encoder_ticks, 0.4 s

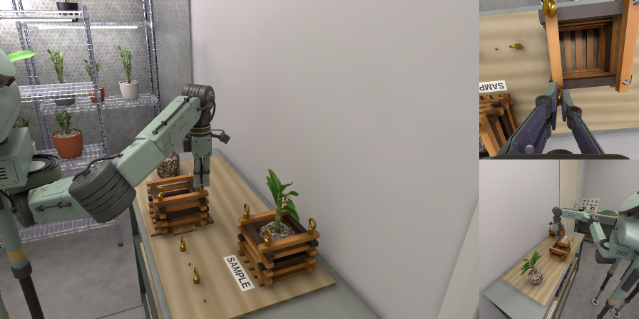R joints 66 112 -67 104 118 -105 -128, 650 -63 986, 0 0 -100, 10 99 0, 5. Torso joints 556. Base. Camera 396 -921 1454, 37 84 -41, 92 -39 2
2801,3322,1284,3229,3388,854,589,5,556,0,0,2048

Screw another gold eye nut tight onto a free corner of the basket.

2823,3371,1254,3231,3423,898,1208,0,555,0,0,2048
